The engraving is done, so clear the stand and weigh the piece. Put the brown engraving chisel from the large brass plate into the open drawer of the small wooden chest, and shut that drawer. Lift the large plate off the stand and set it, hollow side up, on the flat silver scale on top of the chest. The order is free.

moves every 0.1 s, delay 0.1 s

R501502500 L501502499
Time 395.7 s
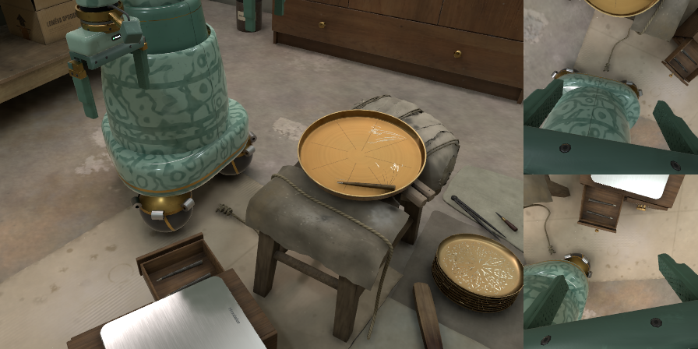C538 R439594423501600500446500416110e384500441 L502588501500600501446501416110e487520568

R501503499 L501504499
R501506499e491497498 L501507499e494507507
R501511499e492501496 L501511499e494513507
R500516499e491505496 L501516500e494518507
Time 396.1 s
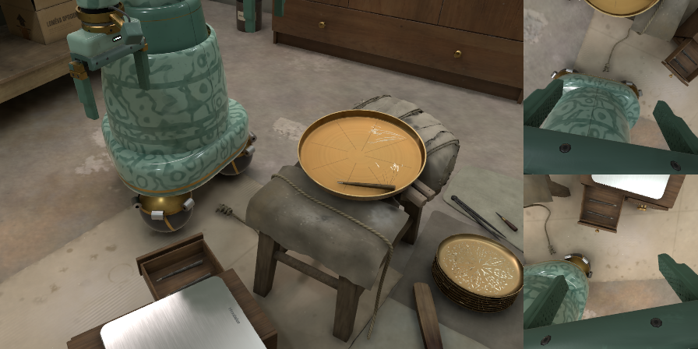C538 R439596423501600500446500416110e384501441 L502590501500600501446501416110e487522568

R500519499e491509495 L501519499e494522507
R500522499e492512495 L500523499e494525507
R501526499501500501500e494515496 L500527499500500501500e495526506
R501530499e496517497 L501530499e496525506
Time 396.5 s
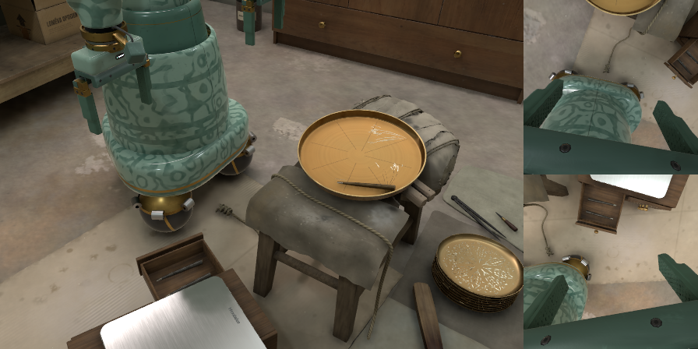C538 R438605423500600500446500416110e385509440 L502599501500600501446501416110e488531568

R501527499e494515496 L501527499e496525506
R500523500e492512495 L500523499e495526507
R500523499e492512495 L500524499e495526507
R500525499e493513495 L501525500e496526506
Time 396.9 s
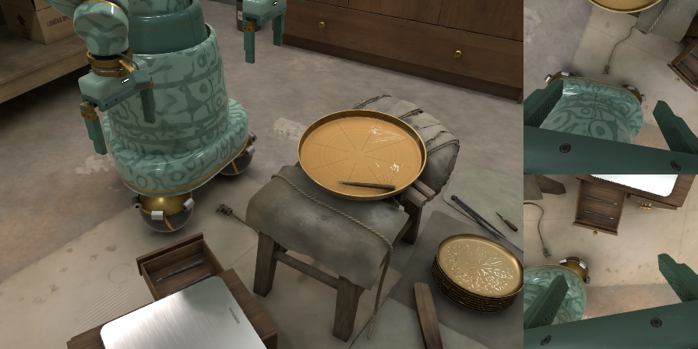C538 R438615423500600501446500416110e386517438 L502609501500600501446500416110e488541569

R501523499e493512495 L501523499e495525506
R501522499e493512495 L501523499e495525506
R500522499e493512495 L501523500e495525506
R500524499e494512495 L501524500501500500500e496525506
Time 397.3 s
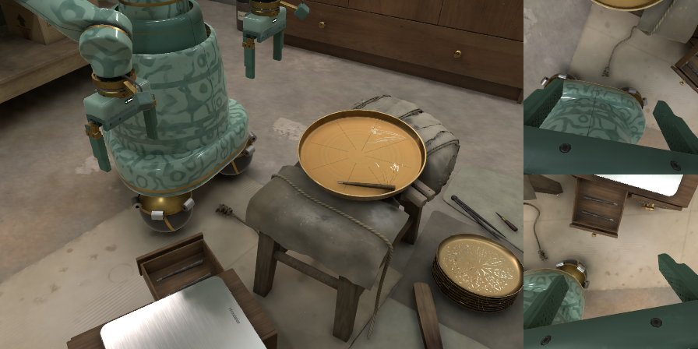C538 R438624423500600501446500416110e386525437 L502618501500600501446500416110e489550569

R500523499e494512494 L500523499e496525506
R501524499e495513494 L500524499e496525506
R501523500e495512494 L501524499e495525507
R501524500e496512495 L501525500e495525507
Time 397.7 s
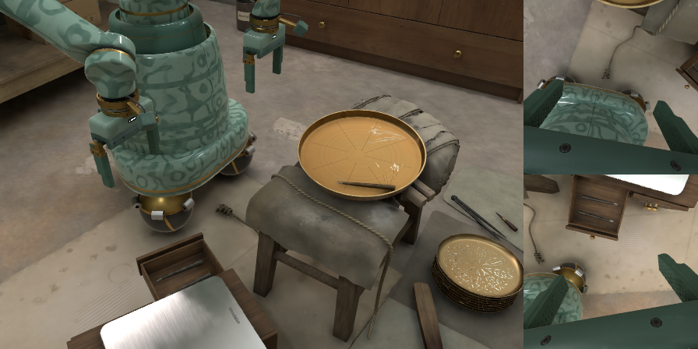C538 R438633423500600501446500416110e387533435 L501627501500600501446501416110e489560569

R500523499e496512494 L501523500e496524507
R500524499e496512495 L500523499e496524506
R500523499e496511494 L501523499e496524506
R501523499e497512494 L501524499e496524506
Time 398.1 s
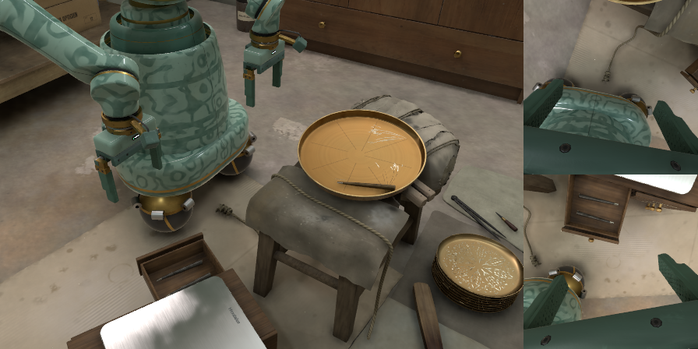C538 R438642423500600501446500416110e387540433 L501636501500600501446501416110e490570569

R501523499e497512494 L501524500e496524506
R501523500e497512494 L501523500e496523506
R500523499e498511494 L501523499e496523506
R500523499e498512495 L500524499e497523505
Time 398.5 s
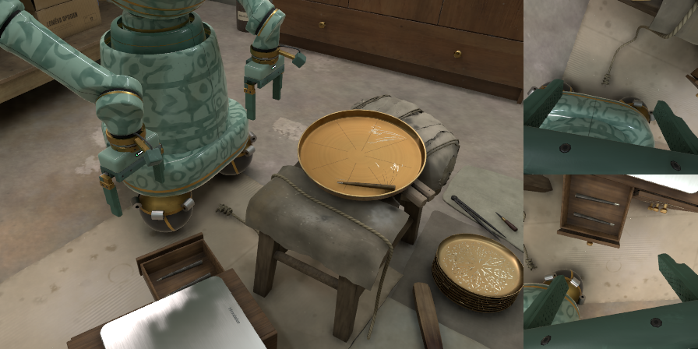C538 R438651423500600501446500416110e388548431 L502645501500600502446501416110e490580570

R501524499e498512495 L500524499e497523506
R501524499e499512495 L501524499e497523506
R501523499e499512494 L501523499e497522505
R501523499e499511494 L501523499e497522506
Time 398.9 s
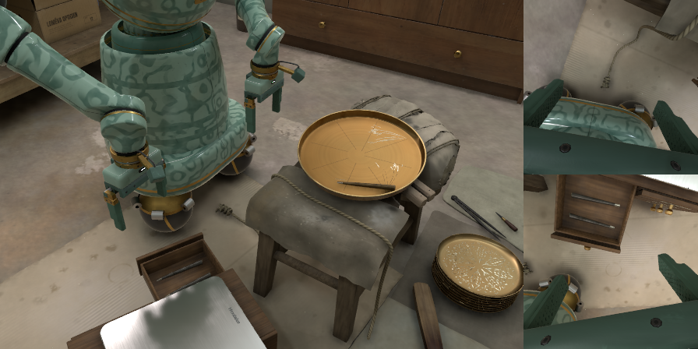C538 R438661423500600501446500416110e389555429 L502655501500600501446501416110e491590570

R501522499e499511494 L501522499e497522506
R501520499e498509493 L501520500e496522506
R501516499e498505492 L501516500e495520506
R502512499e498502494 L501512499499500500500e495513506
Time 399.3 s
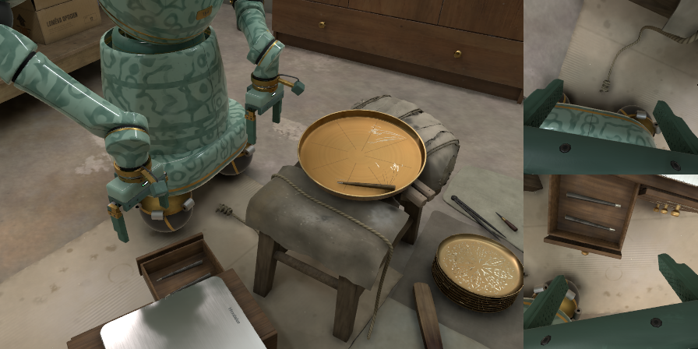C538 R438668423500600500446500416110e391562427 L502662501500600501446501416110e491599570

R502508499499500499500e497498497 L502507499499500499500e496506505
R501504499 Le497501504
R500503499500500500500
L500503499
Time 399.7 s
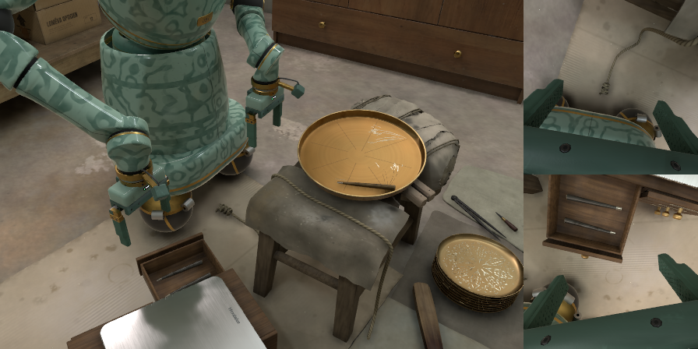C538 R439669422501600500446500416110e391562426 L502663501501600500446501416110e491600571

hold
hold
R512498503500499500460 L506502510
R525494506501498499460 L513502521
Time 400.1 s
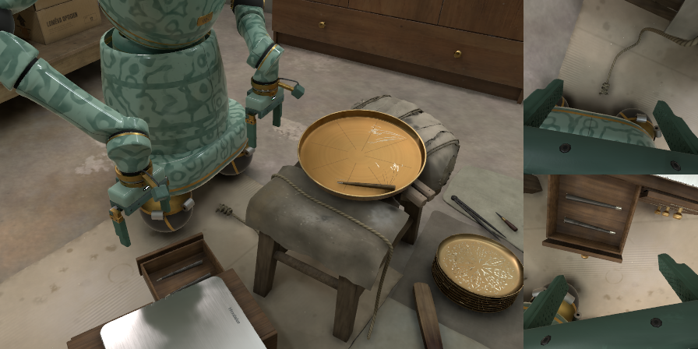C538 R440669423501600500446501416106e391563426 L503663502501600500446501416110e492600572

R539490508501497498460 L520503533
R548488511501496497466 L525503541e507499541
R553487512501496497500 L528503545e510497545
R554486512501496497500 L529503546e511495545
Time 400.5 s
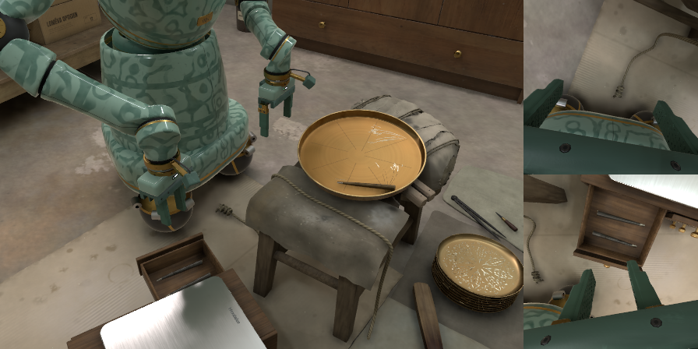C538 R459663427505600501451504413041e397570426 L513663518500600500446500416110e496600586

R554486512502496496500 L529503546e512492545
R554486513502495496500 L529502547e513489545
R555485512501495497500 L529502547e514485545
R555485512501496497500 L529503547e515482544
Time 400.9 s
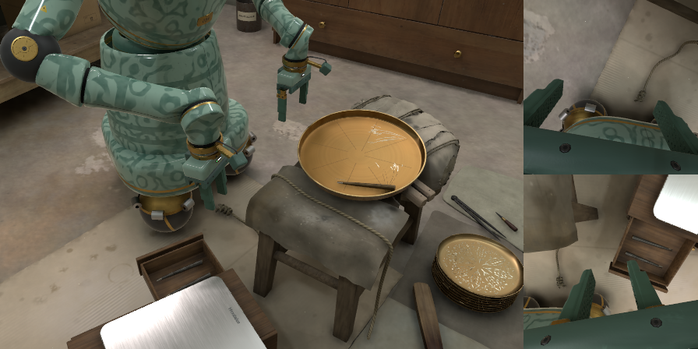C538 R482656432510599504457507410041e409579427 L526663537500600500446500416110e503596604

R555485512501496496500 L529503546
R554486512502495496500 L528503546
R555486512502496497500 L527502545
R555486512501496497500 L526502542
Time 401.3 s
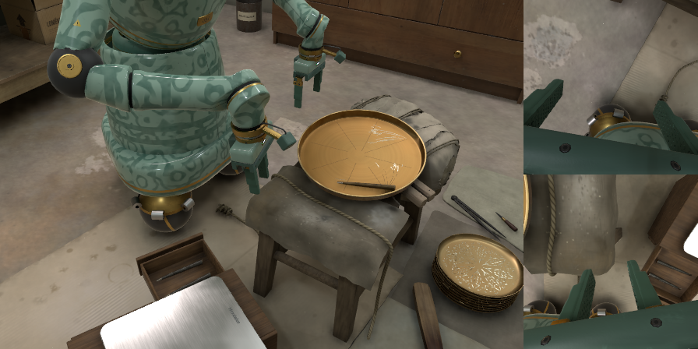C538 R505649437514599507464512408041e427587429 L538663557500600500446500416110e511588619

R555485512501496496500 L521502532
R554485513501495496500 L514503522
R554486512501495497500 L507502511
R554488512501496497500 L503502504
